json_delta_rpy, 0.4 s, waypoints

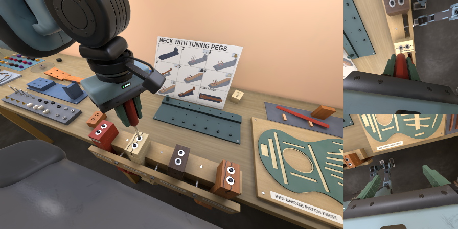R 291 -365 302, 0 0 -100, 0 -100 0, 110. L 345 189 211, 0 1 -100, -91 40 1, 26. Base. Head 20 48. Camera 189 27 446, 63 23 -74, 34 -94 0

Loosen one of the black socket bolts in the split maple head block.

{"right": {"position": {"x": 0.1, "y": -0.1, "z": 0.0}}, "left": {"position": {"x": 0.0, "y": 0.0, "z": 6.0}, "rotation": {"roll": -0.4, "pitch": 0.7, "yaw": -21.6}, "grip": 0.00}, "base": {"forward": 0.4, "left": -0.4, "turn_left": 0.0}, "head": {"pan": -0.1, "tilt": 0.0}}
